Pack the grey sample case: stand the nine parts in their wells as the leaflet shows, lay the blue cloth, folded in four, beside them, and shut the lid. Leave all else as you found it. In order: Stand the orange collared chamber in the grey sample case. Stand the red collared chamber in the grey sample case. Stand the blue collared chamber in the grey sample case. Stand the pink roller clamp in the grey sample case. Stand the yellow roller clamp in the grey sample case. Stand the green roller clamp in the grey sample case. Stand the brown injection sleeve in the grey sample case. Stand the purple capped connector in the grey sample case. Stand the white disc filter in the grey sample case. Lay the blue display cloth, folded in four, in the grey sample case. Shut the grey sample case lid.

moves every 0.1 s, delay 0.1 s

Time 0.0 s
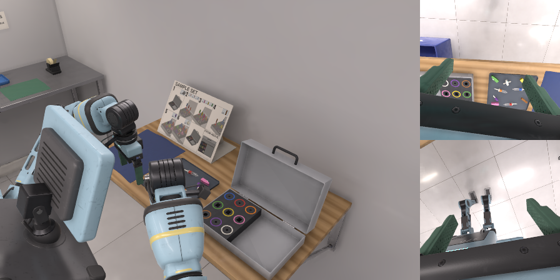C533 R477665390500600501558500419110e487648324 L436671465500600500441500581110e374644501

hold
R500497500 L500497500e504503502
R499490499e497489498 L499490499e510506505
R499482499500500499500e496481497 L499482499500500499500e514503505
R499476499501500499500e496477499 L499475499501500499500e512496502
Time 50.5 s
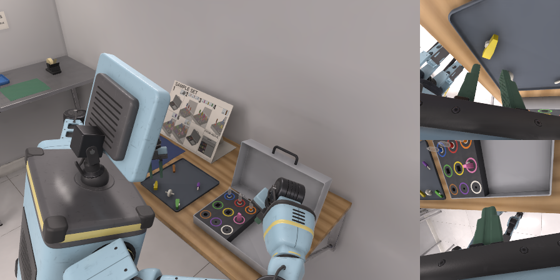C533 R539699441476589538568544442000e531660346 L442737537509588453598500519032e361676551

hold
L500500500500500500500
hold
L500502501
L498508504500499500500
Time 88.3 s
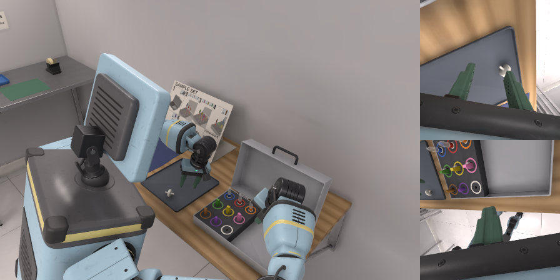C533 R539699440476589538568543441000e531660346 L477729515468594505407470478047e425670544

L480503511522470509500e510477492
L479506509523471509500e509487493
L479506508524472508500e508496494
L479510507525474507500e508502495
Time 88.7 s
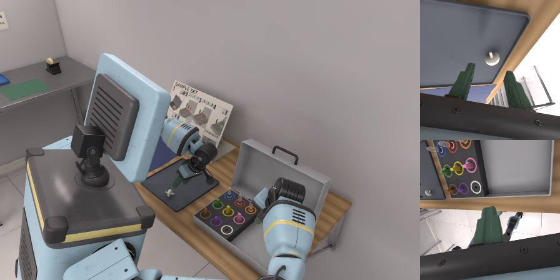C533 R539699440476589538568543442000e531660346 L467732520447583516439475425047e429661541

L480513505524477506500
L485516503518484504500
L492517501510492502500
L496513501505497501500
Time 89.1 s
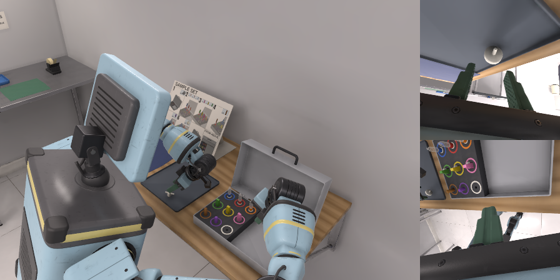C533 R539699441476589538568543442000e531660346 L459738522435572522466497406047e432663540

hold
L500501500
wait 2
L500506499
L499515498500501500500
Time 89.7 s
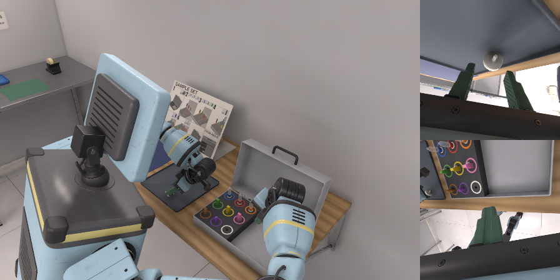C533 R539699440476589538568543442000e531660346 L459741522434571523467500406047e433665539

L499518498500502500500
L500516499
L500510500
hold
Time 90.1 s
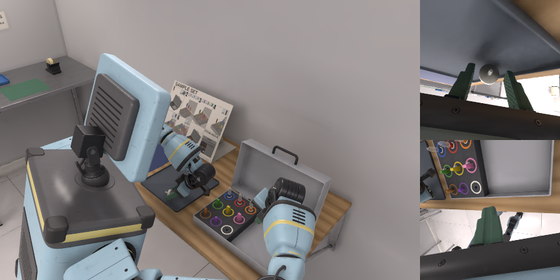C533 R539699440476589538568543441000e531660346 L459747521434571524465500406047e435669538

L500501500
hold
L500501500499500500460
L500501500499500500460
L500501500500500500460
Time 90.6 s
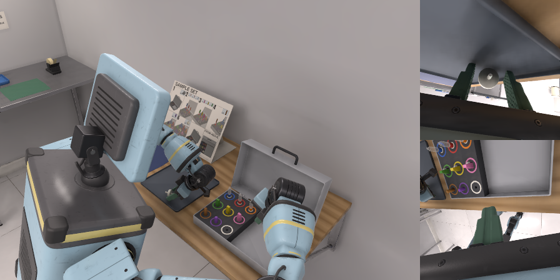C533 R539699440476589538568544442000e531660346 L459748522434572524466500406038e435670538

L499501500500500500469
hold
hold
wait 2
L500491499499500499500
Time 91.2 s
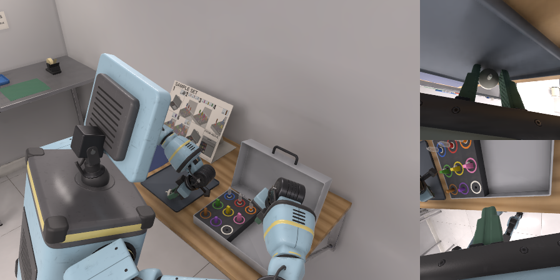C533 R539699440476589538568544441000e531660346 L459748522434572524465500406030e435670538

L504480499498500498500
L517470497494500494500
L530466493489501489500
L541466487484502484500
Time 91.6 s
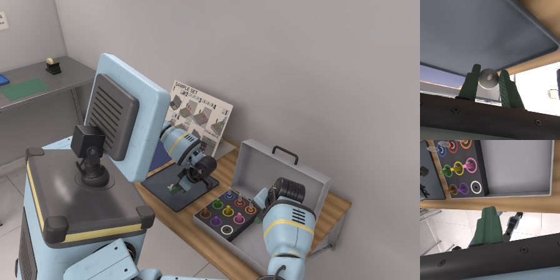C533 R539699441476589538568543442000e531660346 L464738521440578519465496407030e433665539

L549469481481503480500e497485500
L553473474480504476500e497489500
L553478467479505473500e496497502
L552483460479505471500e496504503
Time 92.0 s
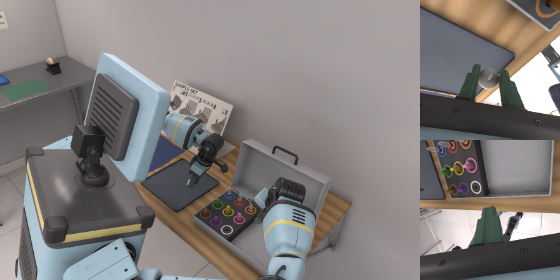C533 R539699440476589538568544441000e531660346 L486725511469595497456483412030e432659540

L550487455480505469500e496509504
L546492450481505468500e494515506
L542498446482505467500e495521506
L536505443484505466500
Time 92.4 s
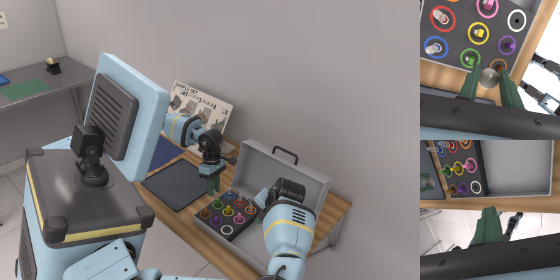C533 R539699440476589538568544441000e531660346 L507720491513594470441483421030e430662541

L528510444486504467500
L517517453489503474500
L508521464492502481500
L502522479495501490500
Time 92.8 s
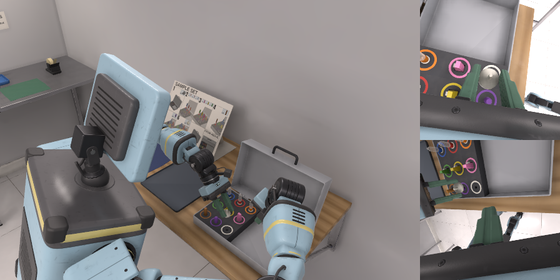C533 R539699440476589538568543442000e531660346 L518724469548574453432498427030e430674542

L499520492
L499512498499500499500
hold
hold
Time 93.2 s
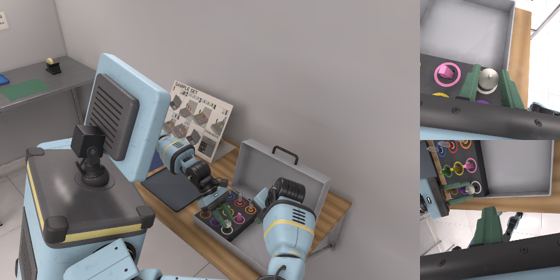C533 R539699441476589538568543441000e531660346 L518731466552569450432499427030e430681541

L500501500
Le502496499
L501503500501500500500
L501505499502500500500
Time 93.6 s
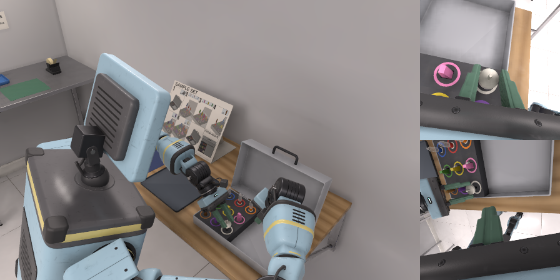C533 R539699440476589538568543441000e531660346 L518731466552569451432500427030e430681541

L500506499502500500500
L500505500
L500506500
L500506500
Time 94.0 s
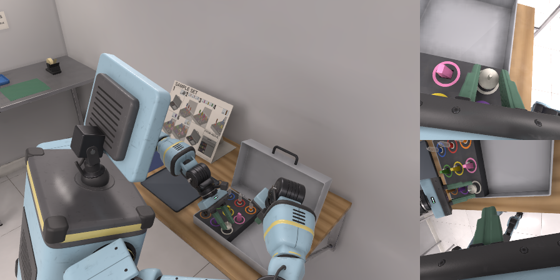C533 R539699440476589538568544441000e531660346 L518734466552570452432501427030e431681540

L500506500
L500506500
L500505500
L500505500
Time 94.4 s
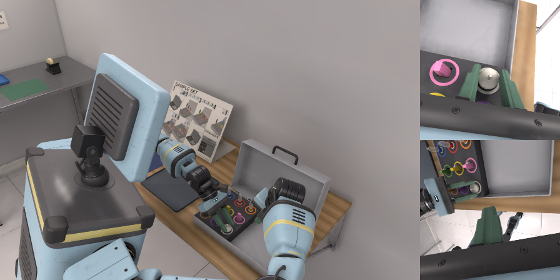C533 R539699440476589538568544441000e531660346 L518736466552570452432501427030e431682540

L500504500
hold
hold
R500500500500500500540 L500500500500500500517
R500500500500500500540
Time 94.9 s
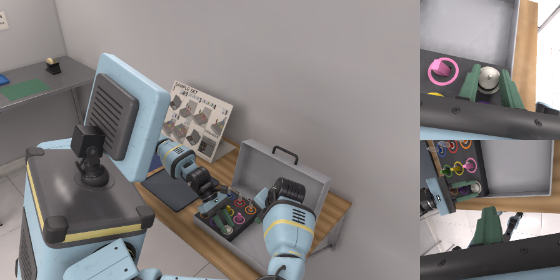C533 R539699441476589538568543442000e531660346 L518737466552570452432501427030e431683540

R500500500500500500540
R500500500500500500531
hold
hold
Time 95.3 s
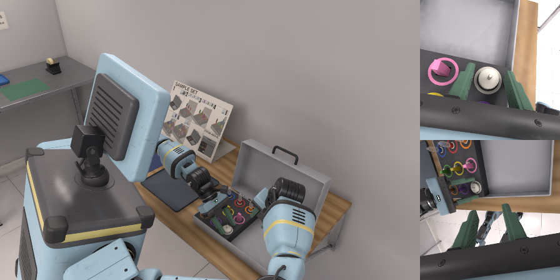C533 R539699441476589538568543441045e531660346 L518737466552570452432501427047e431683540

hold
R499495500498503501500 L499498501
R499489501497508503500 L498495502
R497488502494516505500 L496491503
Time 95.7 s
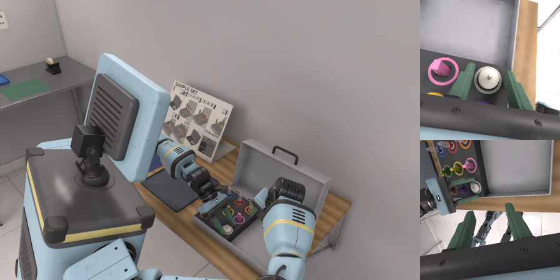C533 R539698440476590538567543440047e531659347 L518737466552570452432501427047e431683540

R495492503491523508500 L495490504
R494496504490528509500 L495488504
R494500503489532509500e499488507 L495487504
R493501503488533509500e498486506 L493485505500498502500
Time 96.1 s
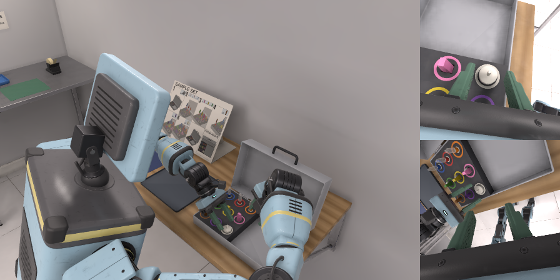C533 R537694442478591534539541417047e531655349 L516733467552570452432501427047e428681542

R493503504489534509500e498487507 L490485505500496505500
R493504504489534508500 L486484506500494508500
R493505504489534508500 L481485505501492511500
R493506504490534508500 L478487505501491512500
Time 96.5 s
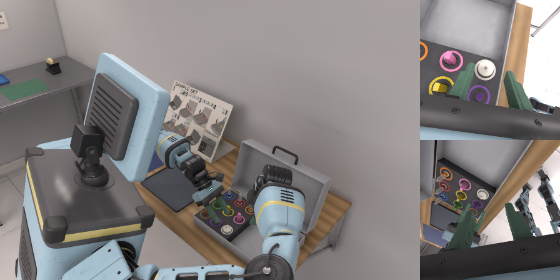C533 R534695443482594529487527405047e530649352 L512726470550574455436496423047e426676544

R494505504491535507500 L477488506501490513500
R493506504490535506500e497488510 L477490506502489514500e497480502
R493506504490535506500e497486511 L477491505502488514500e499480500
R493506504491535505500e497488510 L477492504502488513500
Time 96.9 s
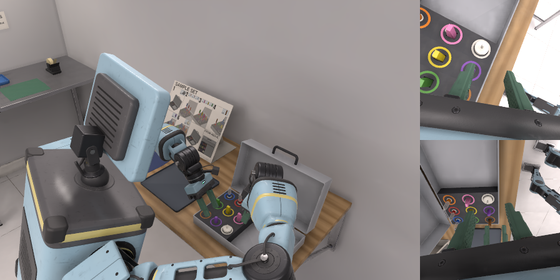C533 R531698445485596523437509423047e530645356 L502721472541584463450487414047e423668545

R493506504492535504500e497488511 L476492505503488512500
R493507504492535504500 L476492505503488512500
R493508504492536504500 L477494505503487512500
R493508504493536503500 L477494504504487512500
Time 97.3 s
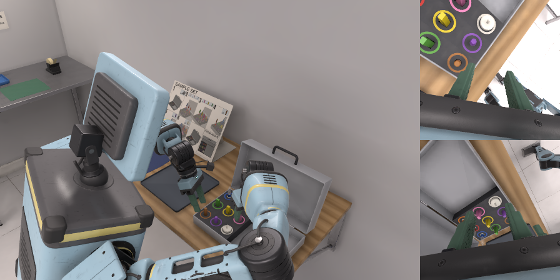C533 R528701447489598517406496466047e528640361 L491717474530591473470482406047e422660545

R493507504493536502500e494488513 L477493504505487511500e502492498
R493508503493536502500e494487515 L477494504505487511500e501487498
R493508504493536502500e494488515 L476496505505487511500e500485498
R494507504494536501500e493488515 L478495504505487509500e500485496
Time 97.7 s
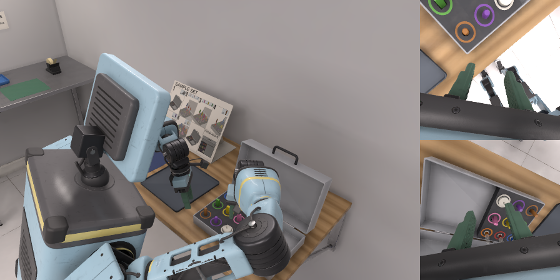C533 R524705449493599511403490521047e526636367 L480715476518597484493485401047e422655544

R494510504494536500500e493489515 L479498503505487509500
R494510504495536500500e492489517 L481499504505488508500
R493512503495536499500 L483501504505490507500
R494512503495534499500 L486504503505492506500
